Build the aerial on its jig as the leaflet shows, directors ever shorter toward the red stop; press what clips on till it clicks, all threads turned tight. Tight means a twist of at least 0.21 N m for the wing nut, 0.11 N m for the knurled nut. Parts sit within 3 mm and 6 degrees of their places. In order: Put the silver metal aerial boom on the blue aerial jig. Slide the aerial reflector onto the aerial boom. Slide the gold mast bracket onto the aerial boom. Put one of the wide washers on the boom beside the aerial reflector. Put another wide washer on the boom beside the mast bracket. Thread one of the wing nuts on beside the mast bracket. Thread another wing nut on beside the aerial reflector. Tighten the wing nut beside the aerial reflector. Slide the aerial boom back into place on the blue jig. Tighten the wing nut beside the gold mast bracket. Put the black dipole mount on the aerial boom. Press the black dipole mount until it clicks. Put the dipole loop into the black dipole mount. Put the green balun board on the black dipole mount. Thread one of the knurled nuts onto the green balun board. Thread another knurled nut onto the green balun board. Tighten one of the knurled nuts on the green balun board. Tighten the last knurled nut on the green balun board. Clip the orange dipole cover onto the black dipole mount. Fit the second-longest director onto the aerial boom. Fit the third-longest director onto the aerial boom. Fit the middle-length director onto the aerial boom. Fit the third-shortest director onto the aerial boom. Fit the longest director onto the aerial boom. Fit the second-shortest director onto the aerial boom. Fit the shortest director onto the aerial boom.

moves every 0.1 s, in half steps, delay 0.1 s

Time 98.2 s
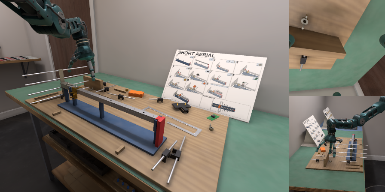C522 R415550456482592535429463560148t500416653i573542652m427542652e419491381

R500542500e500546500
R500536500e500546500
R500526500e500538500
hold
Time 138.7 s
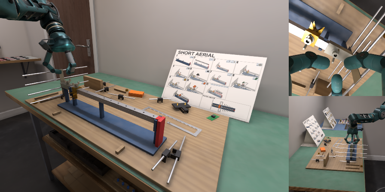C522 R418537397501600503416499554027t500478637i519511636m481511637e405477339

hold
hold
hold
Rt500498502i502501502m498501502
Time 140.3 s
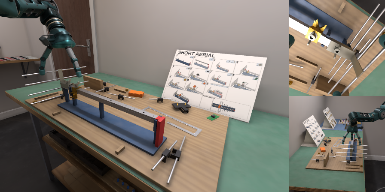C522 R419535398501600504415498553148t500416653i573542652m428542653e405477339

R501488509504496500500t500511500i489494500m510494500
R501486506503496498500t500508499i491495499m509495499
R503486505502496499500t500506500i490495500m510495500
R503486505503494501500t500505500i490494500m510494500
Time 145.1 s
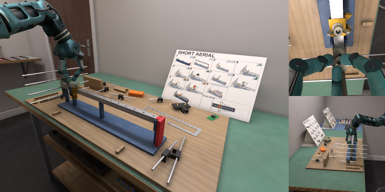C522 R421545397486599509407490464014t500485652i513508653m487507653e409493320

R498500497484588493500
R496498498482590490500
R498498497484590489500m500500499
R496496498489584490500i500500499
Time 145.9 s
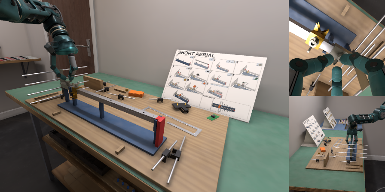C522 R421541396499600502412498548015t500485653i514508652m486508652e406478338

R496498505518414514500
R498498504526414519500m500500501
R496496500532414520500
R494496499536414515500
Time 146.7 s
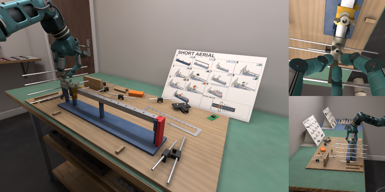C522 R417541397477596516426493433015t500485653i514508653m487508653e411498312

R503528501494532513500
R504512502488568519500
R505502504478586509500
R501502506469588496500
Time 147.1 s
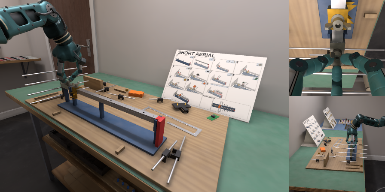C522 R418544398475595517407482467015t500485652i514508653m487508653e410495317

R500500507466582483500i499499499
R499502506469574477500
R499500506475572478500
R502500503483570487500
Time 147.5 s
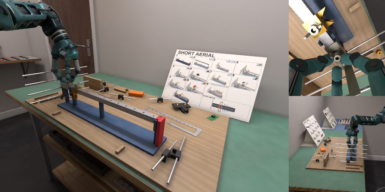C522 R418545398493600506402492518015t500485653i514508653m487508653e407486330

R504498502490568492500i498499499
R503486501494542494500
R500470500498506497500
R498474497504470502500i497498499
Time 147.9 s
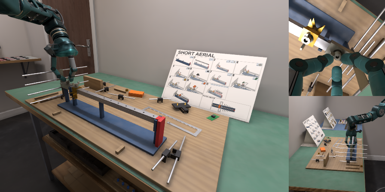C522 R419543399500600500415500553016t500484653i515508653m487508653e405471343

R498488489508446509500
R499498487510434513500i500500501
R500498486515422512500
R502500485521404511500i501501500
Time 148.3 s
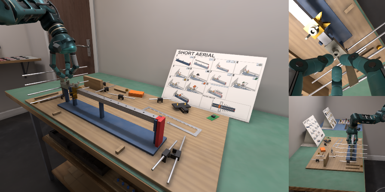C522 R418540397493600505402492517014t500485653i513507653m487508653e406483333

R505502485522392505500
R507502489516386492500
R507508493510406486500
R505526497505448490500
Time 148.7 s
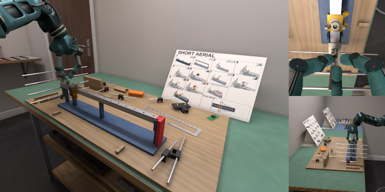C522 R419541395487599508422495438014t500485653i513508652m487508653e409496315

R500534500500500500500
R496522500495550508500
R494506501491580508500
R494498501488590503500
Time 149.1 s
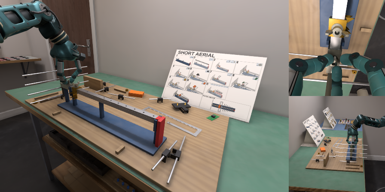C522 R419545395486599509410491458015t500484653i513508652m487508653e408495317

R493498504483594496500m500500499
R493498507482594490500
R493500507484594489500
R495500508486594490500
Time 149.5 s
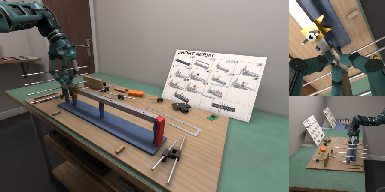C522 R418545395494600505401493515015t500484653i513508652m487507652e406488327

R499498506490576492500t500502499
R499498503492542495500m499501501
hold
R502498499t500503499
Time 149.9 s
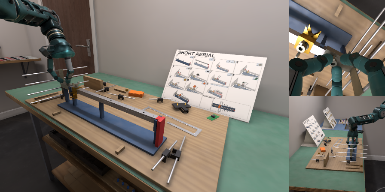C522 R417545396500600500417500555015t500484653i513508652m487507652e404475340

hold
Rm499501501
hold
Rt500502499
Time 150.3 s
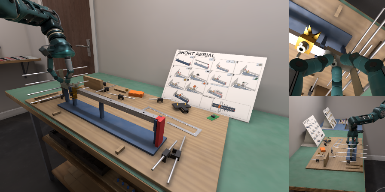C522 R417545396500600500417500555015t500485653i513508652m486508653e404474341

R500490500500496500500
R502474499503490501500
R506472499505462504500
R511486495508422509500t500499500
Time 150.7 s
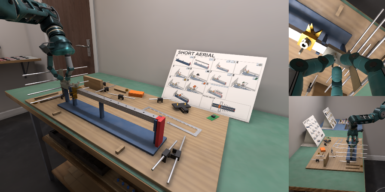C522 R417542396499600501414499550014t500486652i513508652m486508653e404476339

R515498498515398512500m501500499
R517500501521390511500
R513498506519390504500
R508500509517390497500
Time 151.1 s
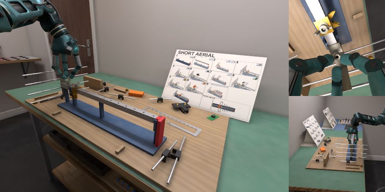C522 R420540397488599508405490471014t500485652i513508652m487508652e408492322

R503512508513416494500
R500530504507460496500
R500532500498520501500
R501518494490574506500
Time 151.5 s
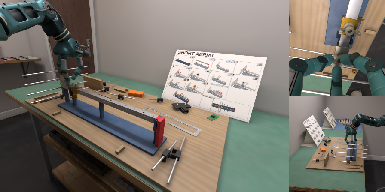C522 R421545397487599508418494443014t500485652i513508652m487508652e409495317

R500504496486606504500
R500500496481616496500
R498498497480614491500
R495498496483612487500m502499500
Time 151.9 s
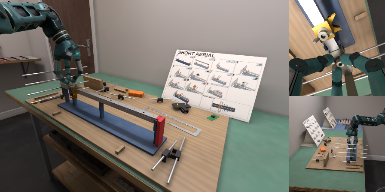C522 R421545396493600505402493518016t500485652i514508652m486508653e407485331

R495490496488586489500
R499474498494538494500i499499500
R499468503499486503500
R499478506504446507500i498499500
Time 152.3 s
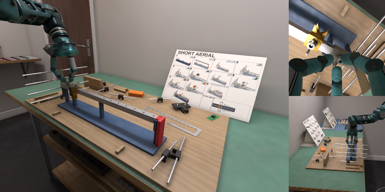C522 R421542396500600501414499551015t500485652i514508653m487508653e406477339

R496494505512422511500
R495498503522414517500i501500500
R497498502529414520500
R494498499535414518500
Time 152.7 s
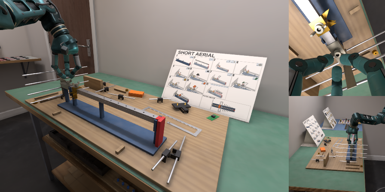C522 R419540397484598511402485490014t500485652i513508653m487507653e408490324

R493498497532414510500
R492498495525416494500
R493506497515432486500
R496526498508464490500
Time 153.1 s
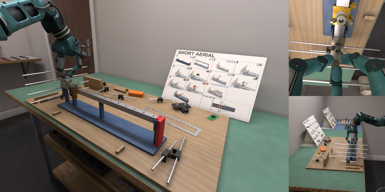C522 R418540397476596516421490440014t500485652i514508653m487507653e411497314

R501534502499504503500
R504522502492548517500
R505504504485578517500
R503502505474588504500i499500500
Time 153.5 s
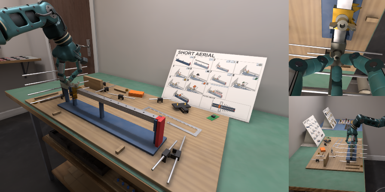C522 R418544397473595517414485450015t500485652i514508653m487507653e411497313

R501502506468586490500t500500501m499500500
R499500506467580481500
R499502506469574477500
R500500504477568482500i498499499
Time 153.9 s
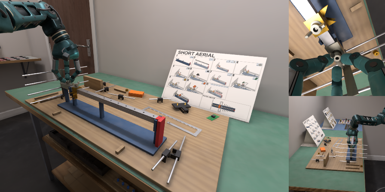C522 R418545398489599508401489511015t500485653i514508653m487508653e407488327

R501500502485568488500
R503496501493560493500
R502480499497530495500i498499499
R500470500500496500500i497498499
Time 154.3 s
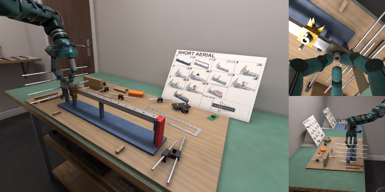C522 R419544399500600501415500553016t500484653i514508653m487508653e405472343

R497478495506462506500t500500499
R498490489508442509500i499500500
R499498487512432511500i501501501
R501500487516416511500
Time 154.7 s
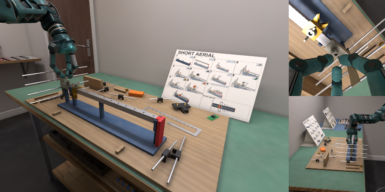C522 R418540398495600504404494526014t500484652i512507652m487508653e405480336

R504502483522398510500i501501500
R505502485520388502500
R507500489514386489500
R506514494508418486500
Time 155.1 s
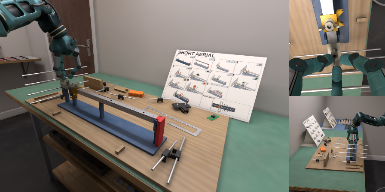C522 R419540395485598509411491455015t500484652i513507652m487508653e408494319

R503532498505464492500
R498530501499518503500
R496516500494562509500
R494502501490584506500
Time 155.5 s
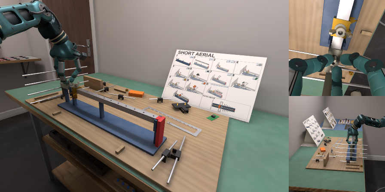C522 R419545395487599509414493449015t500484652i513508652m487508653e408496315

R494498501487592501500t500501500
R493498504483592496500
R494500506482592490500
R493500507484592489500
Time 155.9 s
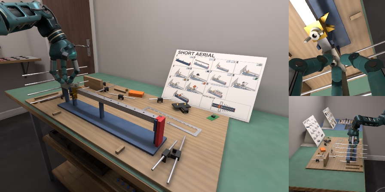C522 R418545395493600505401493512015t500484653i513508652m487508653e405487328

R495500508487592491500t500502500
R499498506491566494500
R501498502496530498500
Rt500502499
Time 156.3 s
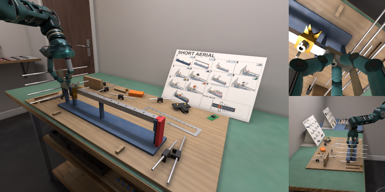C522 R417545396500600501416500555015t500484653i513508652m487508653e404476340

hold
hold
R500488500500496500500m501500499
R500472500500488500500t500502498
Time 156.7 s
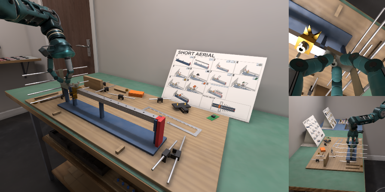C522 R417544396500600501416499555015t500485653i513508652m486508653e404476340

R506472499503458505500
R512486497509422511500t500500499
R517498497516398511500t500499501
R517500501520390509500t500498501m500500501
